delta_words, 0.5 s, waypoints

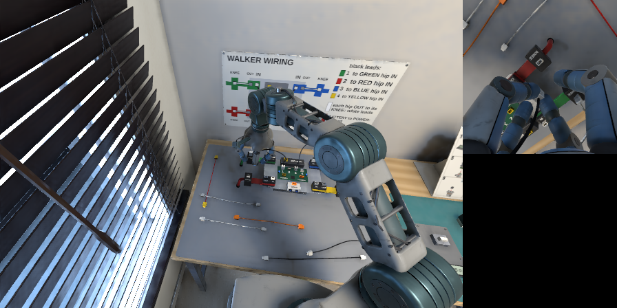R 91 628 532, -1 100 0, 15 0 99, 2, tips 0 -13 157, 38 0 159, 0 8 157, -28 0 160. Base. Camera 805, 0 75 66, 100 0 0

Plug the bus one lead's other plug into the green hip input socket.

R right 76 up 27 away 70 tipaway 0 close 2t500521488i509500501m500468475r500500500 B500500500
